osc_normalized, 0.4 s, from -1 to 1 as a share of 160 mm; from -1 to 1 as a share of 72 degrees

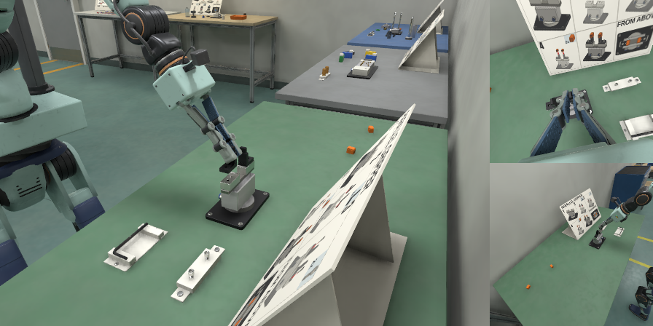R 600 175 148, 60 10 -79, 17 -99 0, 8. Base. Camera 995 -299 455, -53 70 -48, 80 60 0

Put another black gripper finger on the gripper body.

[0.009, 0.012, -0.090, -0.003, -0.009, 0.006, 1.00, 0.000, 0.000, 0.000]
